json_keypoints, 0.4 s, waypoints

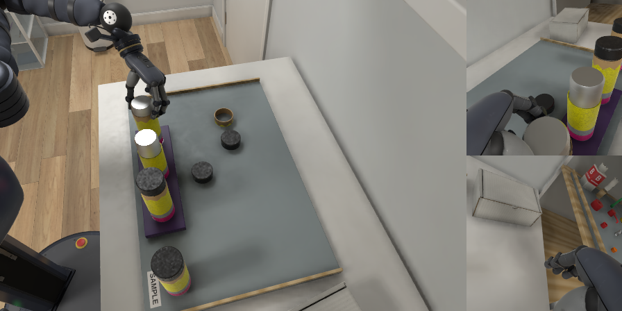R 465 -197 253, 0 0 -100, 100 0 0, 96, tips 15 -12 123, 21 106 124, 4 106 125, -13 107 122, -28 104 102. L 270 398 170, -10 -48 -87, -98 17 1, 55, tips 15 -12 124, 24 -81 125, 7 -82 125, -10 -43 56, -22 -42 51. Base. Camera 604 -95 772, -11 56 -83, 98 22 2
{"right": {"points": [464.7, -197.1, 373.3, 406.6, -197.1, 253.3, 522.6, -197.2, 253.3], "thumb": [14.9, -12.0, 123.1], "index": [21.1, 105.6, 124.2], "middle": [3.9, 106.3, 125.3], "ring": [-12.5, 106.7, 121.6], "little": [-28.2, 104.3, 102.2]}, "left": {"points": [281.0, 455.9, 274.8, 232.6, 404.7, 170.6, 306.5, 391.8, 169.6], "thumb": [15.5, -11.5, 124.2], "index": [24.3, -81.1, 125.5], "middle": [6.7, -82.0, 125.1], "ring": [-10.1, -43.3, 55.8], "little": [-21.7, -41.7, 51.2]}, "base": [0.0, 0.0, 0.000]}

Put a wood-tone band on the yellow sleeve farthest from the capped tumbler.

{"right": {"points": [464.8, -197.2, 373.2, 406.8, -197.1, 253.3, 522.8, -197.3, 253.2]}, "left": {"points": [286.5, 480.8, 290.4, 231.4, 434.1, 185.1, 316.9, 417.0, 184.1], "thumb": [15.5, -5.0, 124.2], "index": [23.3, -88.1, 125.4], "middle": [6.7, -88.6, 125.0], "ring": [-10.1, -41.3, 58.8], "little": [-20.7, -39.7, 53.2]}, "base": [-0.1, 0.0, 0.000]}
